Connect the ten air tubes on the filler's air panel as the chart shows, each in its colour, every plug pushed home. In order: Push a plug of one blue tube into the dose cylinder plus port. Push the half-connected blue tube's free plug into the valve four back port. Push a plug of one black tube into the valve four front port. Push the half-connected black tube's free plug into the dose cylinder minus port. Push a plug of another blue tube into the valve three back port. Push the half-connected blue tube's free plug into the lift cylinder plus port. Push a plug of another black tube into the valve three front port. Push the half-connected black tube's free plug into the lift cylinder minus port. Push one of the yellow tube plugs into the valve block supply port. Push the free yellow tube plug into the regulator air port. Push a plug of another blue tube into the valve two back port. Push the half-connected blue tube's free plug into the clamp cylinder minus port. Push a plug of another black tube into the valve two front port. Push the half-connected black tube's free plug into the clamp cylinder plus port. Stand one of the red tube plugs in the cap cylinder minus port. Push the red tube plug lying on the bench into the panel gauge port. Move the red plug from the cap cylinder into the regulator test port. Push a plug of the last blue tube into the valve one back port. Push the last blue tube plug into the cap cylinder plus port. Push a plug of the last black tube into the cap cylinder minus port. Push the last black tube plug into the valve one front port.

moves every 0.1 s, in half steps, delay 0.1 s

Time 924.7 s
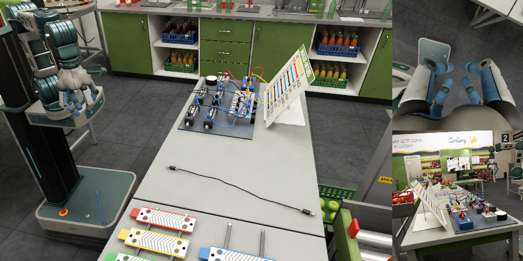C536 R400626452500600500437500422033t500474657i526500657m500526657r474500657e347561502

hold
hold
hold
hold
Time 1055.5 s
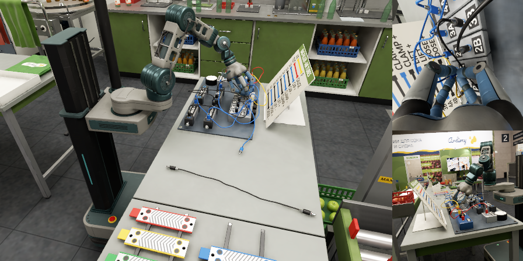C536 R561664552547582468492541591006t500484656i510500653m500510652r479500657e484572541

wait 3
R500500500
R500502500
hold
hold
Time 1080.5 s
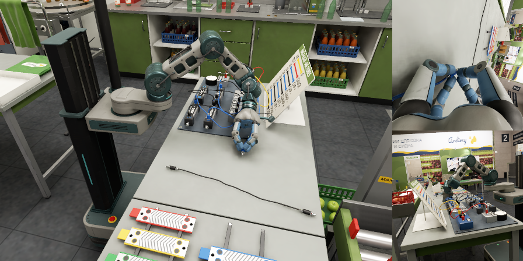C536 R546674457481558421421443477013t500480655i512500652m500511652r482500655e515593520

Rt500501500
Rt500503498i500500501m500500501r505500498
R500498500
R502484505502496499500
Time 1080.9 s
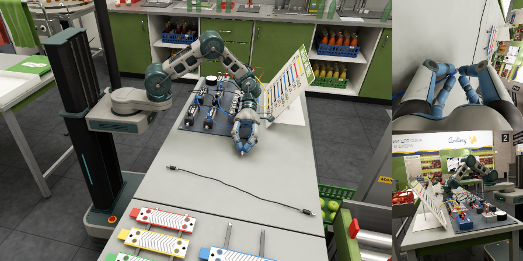C536 R546674457481558421422442477018t500479656i516500654m500516654r482500655e515592521

R503464512505490498500
R505444522510486498500
R506434528511482500500t500504499i498500499m500498499r506500498
R508430534511480500500t500505499i497500498m500496498r508500497
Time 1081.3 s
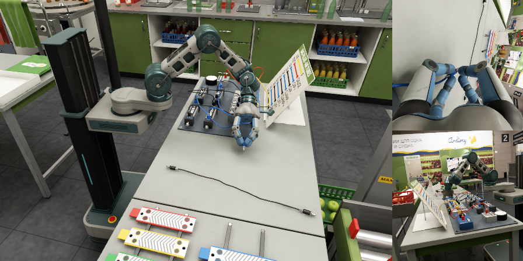C536 R547665460488562422423445468017t500479656i515500654m500515655r482500655e506582521

R508428538510480498500t500507498i495500497m500495497r510500496
R509428540508480499500t500508497i494500497m500494497r511500495
R510432542509478500500t500509496i493500496m500494496r513500493
R511434545507478501500t500509495i493500496m500493496r515500492
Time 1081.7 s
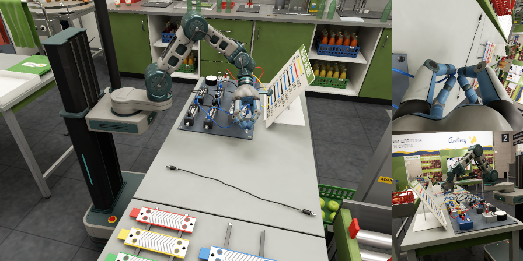C536 R550650469501567426429448452012t500480656i511500652m500511653r483500656e494571522

R510436546507478501500e455476502
R510442546505480502500
R507448541504482500500t500509496
R508456538504484500500
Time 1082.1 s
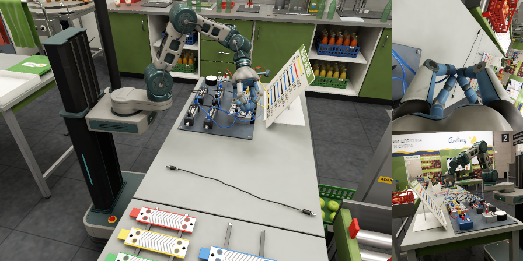C536 R552637479512571431439450438011t500480655i511500652m500510652r483500655e484566523

R507466530503488501500t500507497i496500498m500497498r511500494
R505480515t500503499i502500501m500502501r505500497
R502494505500498500500t500502499i504500502m500504502r503500498
R500500500
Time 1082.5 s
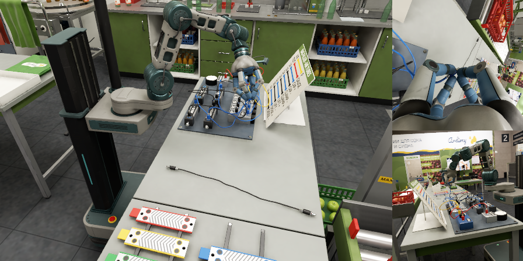C536 R553631484517572433444451433013t500479656i512500653m500511653r483500655e482565524

Rt500503499
R500498500
R505484511500494500500
R509466525497484499500
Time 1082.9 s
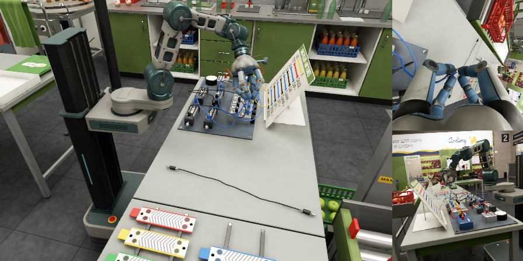C536 R553631484518572433444451433016t500479656i514500654m500514654r482500655e481565525

R513448538496474500500
R515436548496468500500
R516436550495464498500i499500500m500499500r506500498
R513442549497462497500i500500501m500501500r505500498
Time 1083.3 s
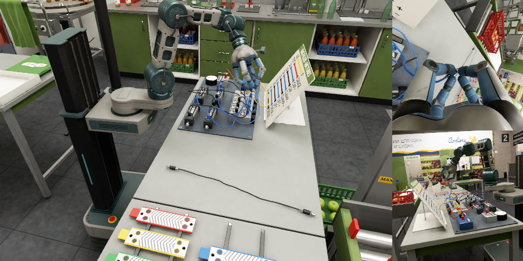C536 R556619493531570436459450424016t500479656i514500654m500514654r482500655e474563526

R511448545497462499500i499500500m500499500r506500498
R511452543497462499500t500505498i497500499m500498499r507500497
R506458543497462497500t500506497i495500497m500495497r509500495
R501460541497462497500t500508497i494500497m500494497r511500495
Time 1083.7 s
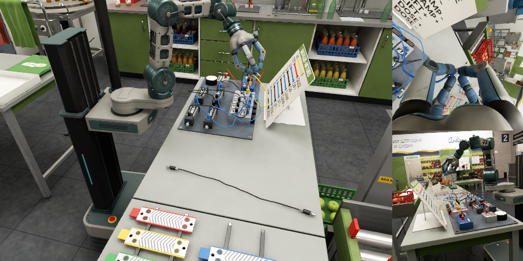C536 R559608503549568446481448417015t500479656i513500654m500513654r482500656e465561522

R496462539499462498500t500509496i494500496m500493496r513500493
R491466539499462498500t500510496i493500496m500493496r514500493
R487470539499462498500
R485474540499462498500
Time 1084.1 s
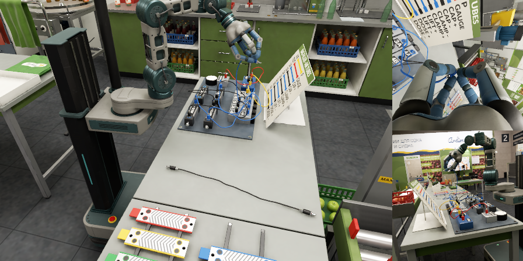C536 R558600512564567461504447415011t500480656i510500652m500510652r483500655e454561515

R482478539500462500500
R479482536502462499500
R478488534501462497500e459512446
R478492534501460497500e460512445
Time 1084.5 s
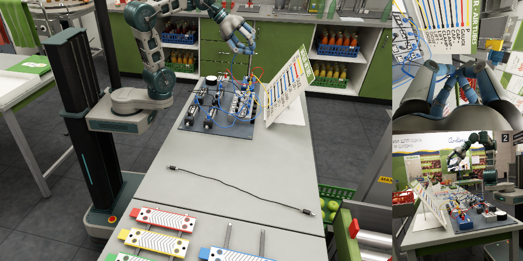C536 R554596521573566480527446420011t500480656i510500652m500510652r483500655e445563506

R476494535500460500500e460512450
R473496534500462500500
R471498533502464499500
R469498529502464499500
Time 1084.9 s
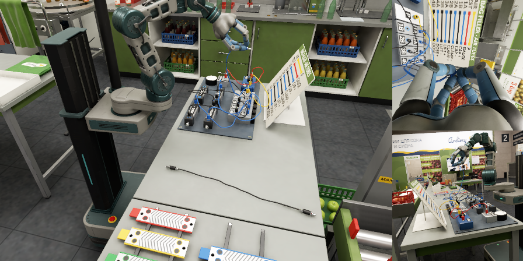C536 R549595529576565501547445431011t500480656i510500652m500510652r483500655e438566496

R471498524502470499500
R478500519501476502500
R488500512501486502500
hold
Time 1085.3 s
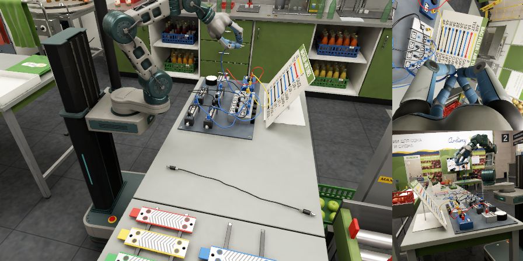C536 R543594534575564517560445442011t500480656i510500652m500510652r483500655e433567491

R498500501t500507496i497500498m500497498r511500494
Rt500503498i502500501m500502501r505500497
Rt500502499i504500502m500504502r503500499
Re507494486
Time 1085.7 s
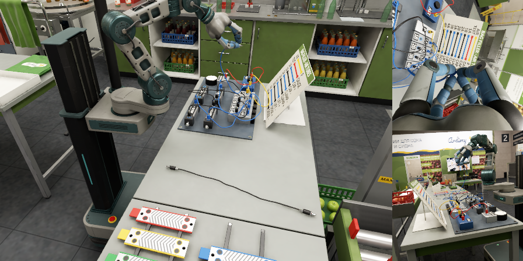C536 R543594534574565517561446442014t500479656i512500653m500512653r483500655e432567491

Re513490475
Rt500504499r505500498e515486474
Re512486477
Re509486481
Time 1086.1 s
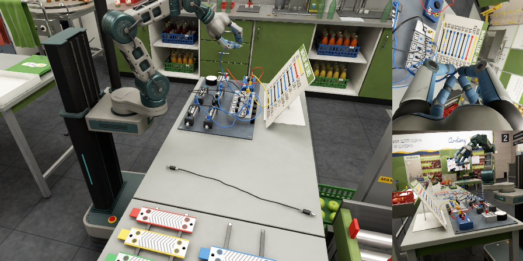C536 R543594534574565517561446442016t500479656i514500654m500514654r482500656e435565486

hold
R500498500e503488492
R501498502500498500500e499488494
R499500498t500504498i498500499m500498499r506500497e497492499
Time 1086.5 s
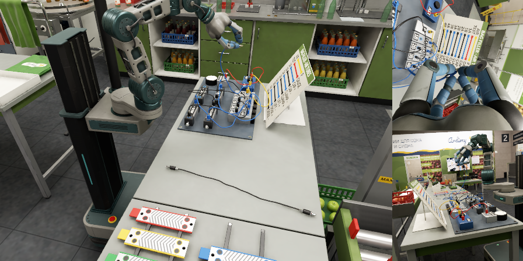C536 R543594535574565517561446442016t500479656i514500654m500514654r482500656e436562484

Ri499500500m500499500r505500498
hold
hold
Re489494505
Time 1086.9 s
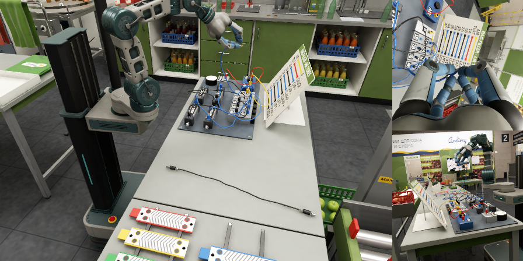C536 R543594534574565518561446442015t500479656i513500654m500513654r482500656e436562484

Re480496520
Ri499500499r506500497
R494500511500494500500t500505498i497500498m500497498r508500496e486506513
R492502527501486502500t500504498i499500499m500499499r506500497
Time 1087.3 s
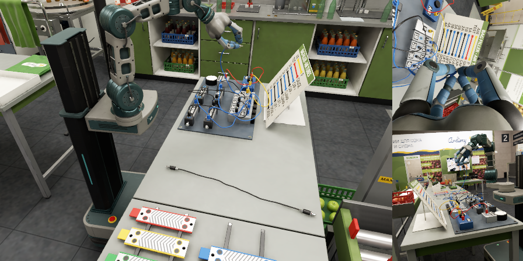C536 R542594535574565518561446442015t500479656i513500654m500513654r482500656e433561488

R477500541500476504500
R472500556499468507500t500503499i501500501m500501501r505500498
R474504564498466510500
R470504566496464511500t500505498i499500500m500499500r507500497
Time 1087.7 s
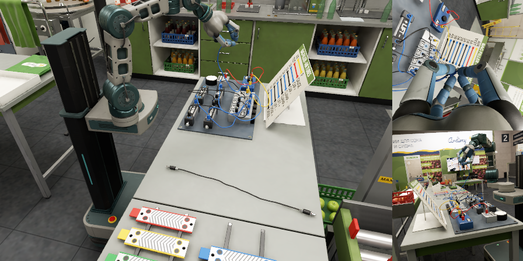C536 R538595545567568530573448455015t500479656i513500653m500513653r482500656e434561488

R467504565494464511500t500507497i497500498m500496498r509500496
R470508566492466512500t500508497i495500497m500494497r511500495
R470514566490468513500t500509496i494500496m500493496r512500493
R470522566489468516500t500507497i496500498m500496498r510500495
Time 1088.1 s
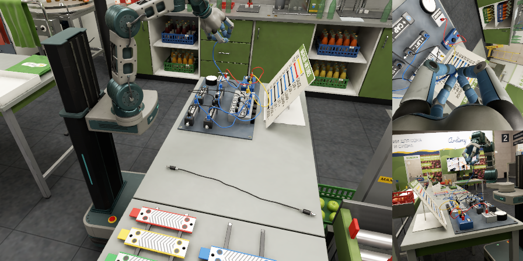C536 R530596559552575542585453478012t500480656i511500653m500511653r483500656e441562491

R471528563488468516500t500506497i499500499m500499499r508500496
R472536561483470516500t500504498i501500500m500501500r506500497
R473540558481472515500t500503498i503500501m500503501r504500498
R473544553479474516500t500503499
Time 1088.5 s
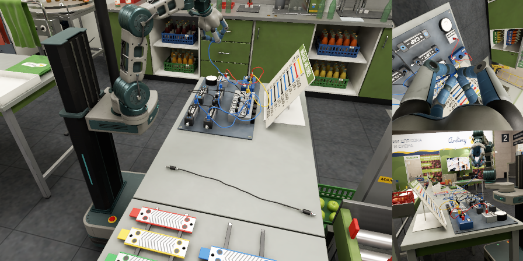C536 R523603572533584542592462504013t500479656i512500653m500512653r483500655e452563498

R475548548477476517500i501500501
R476552544477480517500
R476556539474482516500
R478560534472484515500
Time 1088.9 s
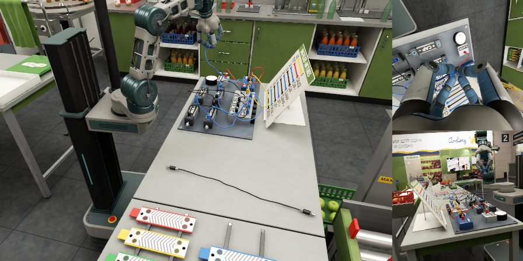C536 R517614582516594531594476525015t500479657i514500654m500513653r483500656e463566510

R483560530470486516500
R488558523467488515500e548532573
R492552517467488515500e548536568
R494550511467490515500
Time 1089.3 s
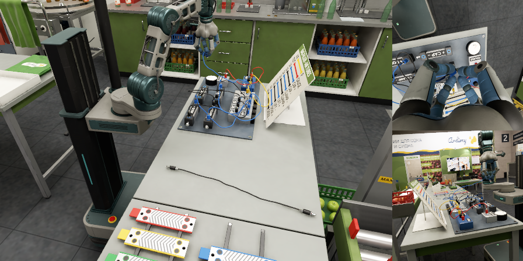C536 R513627587503600509592493538015t500479657i514500654m500513653r483500656e473572524

R495546509466492513500
R495544509466494513500t500505498i499500500m500499500r506500498
R496542506465494511500t500506498i497500499m500497499r508500497
R501544506465492511500t500507497i495500498m500495498r510500496
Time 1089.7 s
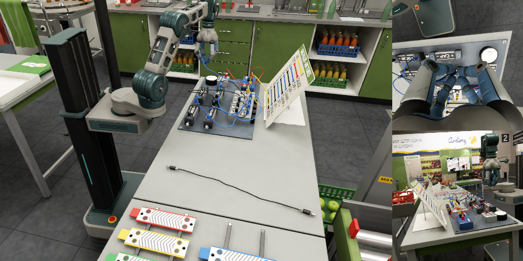C536 R512637588494599484590513543015t500479656i513500654m500513653r483500656e481579539

R501546508465492511500t500508496i494500497m500494497r511500494
R501546506467492510500t500509495i493500496m500493496r513500493
R502546505468490508500t500510495i492500495m500492496r514500492
R503542503470490507500t500508496i495500497m500495497r511500494
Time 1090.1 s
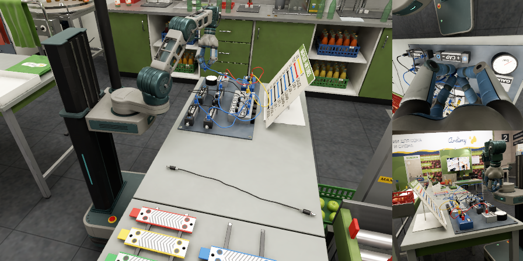C536 R512646589488591460585530543011t500480656i511500653m500510652r484500655e487589554

R503534503476492506500t500507497i498500499m500498499r509500495
R502526504482494504500t500505498i499500500m500499500r507500497
R500516500490496502500t500503499i503500501m500503501r504500498e511510524
R500506500m500503501r504500498
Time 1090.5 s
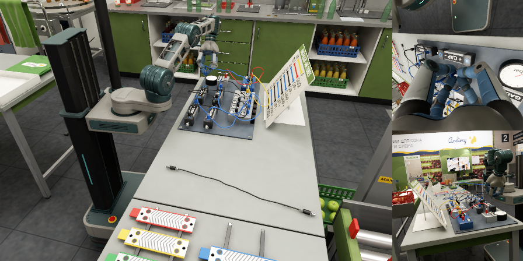C536 R513653589488583445581540542012t500480656i511500653m500511653r483500656e490595562

hold
hold
hold
hold
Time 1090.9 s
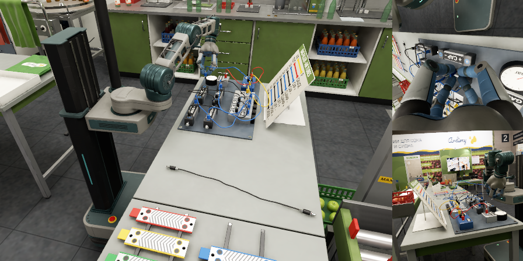C536 R513653589487582445581540542015t500479656i514500653m500514654r483500656e491595562

hold
hold
R498500501
R498500501498500501500
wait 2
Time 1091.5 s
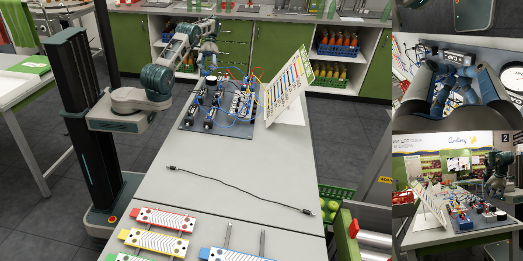C536 R513653589487582444581541542015t500479656i514500653m500514654r483500656e491595562

hold
R499516498499500498500
R496532500t500504498i499500500m500499500r506500497e504506505
R496538500
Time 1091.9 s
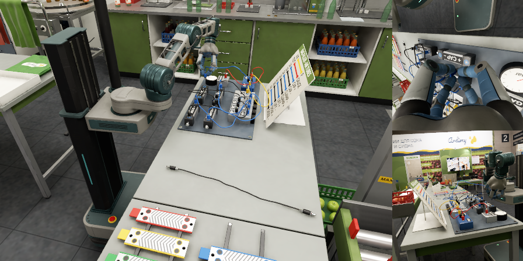C536 R512657589488582444581541541015t500479656i514500653m500514654r483500656e491596562

R498534501t500505498i498500499m500498499r507500497
R500528500500500500500i499500500m500499500r506500498
R500522500
R500516500
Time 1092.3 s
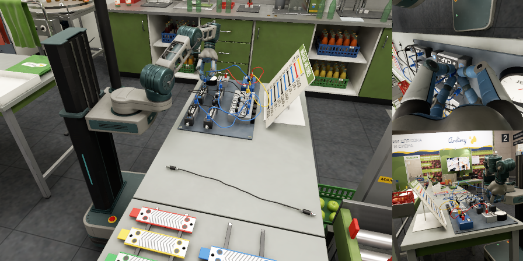C536 R512663589488582443581541541014t500479656i513500654m500513654r483500656e492599563

R500510500
R499508498
R500506500
R500504500
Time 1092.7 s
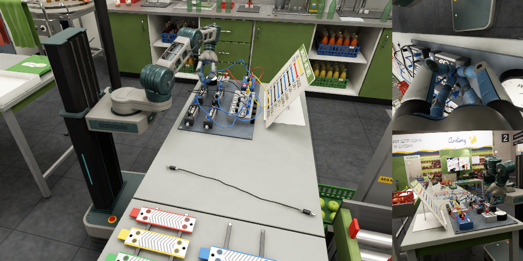C536 R512665589488582443581541541015t500479656i513500654m500513654r483500656e492601563

hold
hold
hold
R500502500
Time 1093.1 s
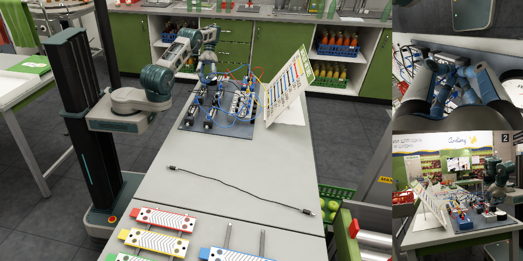C536 R512665589488582444581541541014t500479656i513500654m500513654r483500656e492601563

R500504500
hold
Rt500506498i498500499m500497499r508500496
Rt500507497i496500497m500495497r510500494
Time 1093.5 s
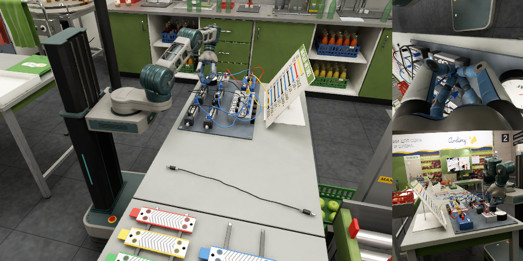C536 R512665589488582443581541541014t500479656i513500654m500512654r483500656e492601563

Rt500509496i494500496m500493496r512500493
Rt500511495i491500495m500491495r515500492
R500504500t500512494i490500495m500490494r516500491
R500506500
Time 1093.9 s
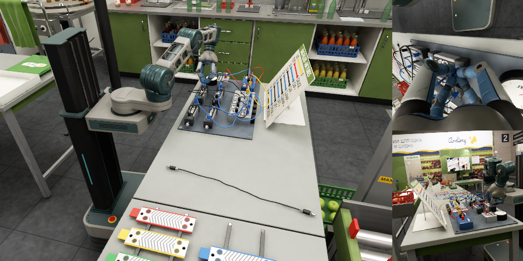C536 R512666589488582443581541541011t500480656i510500652m500510652r484500655e492601563

hold
hold
hold
hold
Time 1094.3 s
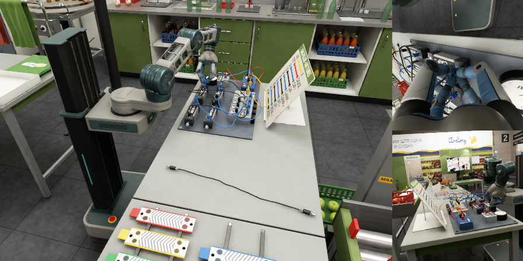C536 R512666589488582443581541541010t500480656i510500652m500510652r484500655e492601564

hold
R499506498t500517491i483500489m500483489r524500485
Rt500519489i480500486m500480486r527500482
R500508500t500519489r528500481
R500506500502500499500t500519489
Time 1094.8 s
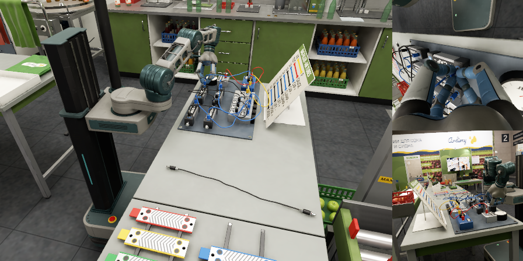C536 R512666589488582443581541541009t500481655i509500652m500509652r485500655e492602563

R501504497514500496500
R500500496525500493500r526500482
R499496494532500493500t500514493i488500492m500488492r519500488
R498496496532500494500t500505499i501500501m500502501r505500498
